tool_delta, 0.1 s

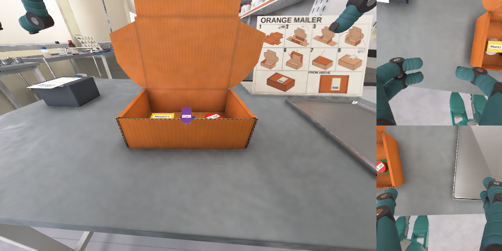R 264 -23 191, 3 96 26, 100 -2 -4, 126, tips 0 -76 145, 12 74 147, -12 74 147. L -247 -8 220, -3 97 26, 100 3 1, 45, tips 0 32 130, 12 -30 130, -12 -30 130. Base. Head 0 34. Camera 190, 0 57 82, 100 0 0

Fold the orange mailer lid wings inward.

R499500499500500500500t500500500i500500500m500500500 L499500499500500500501t500501499i500500500m500500500 B500500500 E501500
